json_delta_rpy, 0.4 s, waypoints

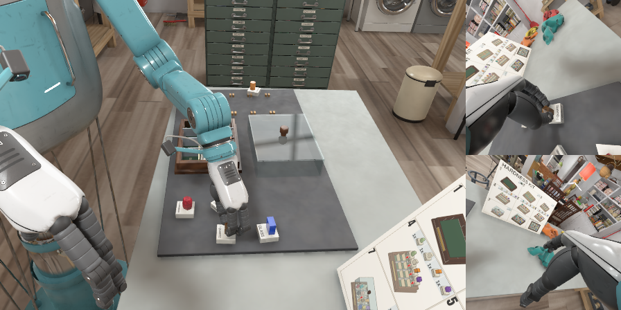R 484 -190 295, 0 0 -100, 100 0 0, 96, tips 15 -12 123, 21 106 124, 4 106 125. L 482 112 46, 0 0 -100, -88 47 0, 13, tips 15 -35 123, 22 -62 125, 4 -63 125. Base. Camera 721 -289 584, -40 68 -62, 85 52 2

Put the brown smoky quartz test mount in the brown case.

{"left": {"position": {"x": -0.3, "y": 0.6, "z": 18.5}, "grip": 0.00, "thumb": {"thumb_x": 0.9, "thumb_y": -4.8, "thumb_z": -1.6}, "index": {"index_x": -1.1, "index_y": 6.0, "index_z": -2.0}, "middle": {"middle_x": 0.0, "middle_y": 1.2, "middle_z": -0.6}}}
